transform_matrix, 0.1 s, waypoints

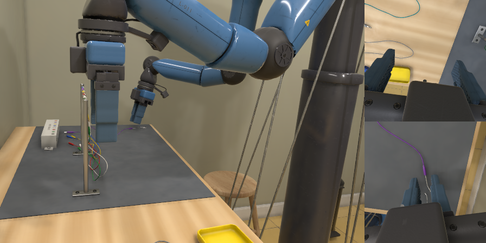R 396 -425 36, 29 8 -95, 28 -96 0, 20. L 589 276 199, 0 0 -100, 0 -100 0, 94. Base. Camera 634 747 319, -34 -91 -23, -94 33 6
right matrix: 0.915 0.284 0.286 0.396 0.271 -0.959 0.084 -0.425 0.298 0.001 -0.955 0.036; gripper: 0.020
left matrix: 1.000 -0.002 0.001 0.589 -0.002 -1.000 0.000 0.276 0.001 0.000 -1.000 0.199; gripper: 0.094
base: 0.000 0.000 0.000

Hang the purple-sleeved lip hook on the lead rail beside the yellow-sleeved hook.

right matrix: 0.914 0.285 0.289 0.413 0.275 -0.959 0.074 -0.420 0.298 0.012 -0.954 0.026
left matrix: 1.000 -0.002 0.002 0.589 -0.002 -1.000 0.000 0.275 0.002 0.000 -1.000 0.199
